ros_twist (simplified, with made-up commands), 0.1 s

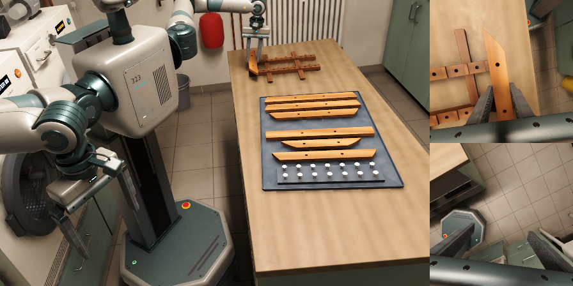R 402 -450 243, 0 0 -100, 0 -100 0, 128. L 81 721 62, -13 -8 -99, -84 -53 16, 39. Base. Camera 901 -672 791, -51 62 -60, 82 56 -12

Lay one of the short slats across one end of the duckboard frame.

right_twist: {linear: {x: 0.000, y: 0.000, z: 0.000}, angular: {x: 0.00, y: 0.00, z: 0.00}}
right_gripper: {position: 0.128}
left_twist: {linear: {x: -0.010, y: 0.012, z: -0.039}, angular: {x: 0.00, y: 0.00, z: 0.00}}
left_gripper: {position: 0.025}
cmd_vel: {linear: {x: 0.000, y: 0.000}, angular: {z: 0.00}}
